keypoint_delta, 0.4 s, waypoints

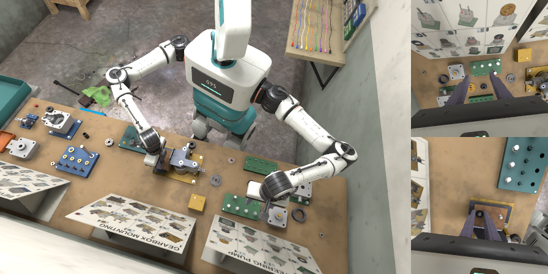R -194 1023 399, 0 100 0, 27 0 96, 23. L 215 878 183, 0 100 0, -96 0 27, 60. Base. Camera 1090, 2 88 47, 100 -2 0

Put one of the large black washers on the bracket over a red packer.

R500500501497499488503500509 L501500500499500501499500500 B500500500
